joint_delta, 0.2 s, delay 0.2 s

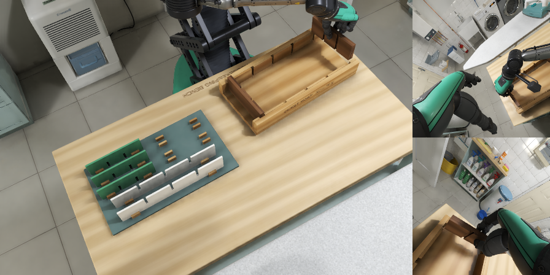R joints 110 11 -96 69 123 -59 -42, 538 117 120, 4 1 -100, -5 100 1, 9, tips 16 33 124, 24 57 126, 6 58 125, -10 43 56, -22 42 51. L joints 133 45 -72 102 90 -105 56, 457 149 385, 0 0 -100, -100 0 0, 96, tips 15 12 123, 21 -106 124, 4 -106 125, -13 -107 122, -28 -104 102. Torso joints 205. Camera 1148 -562 1038, -48 18 -86, 50 86 -9

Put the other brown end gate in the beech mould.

R490513504512503514506491t502512496i498492497m500495498r500500500l500500500
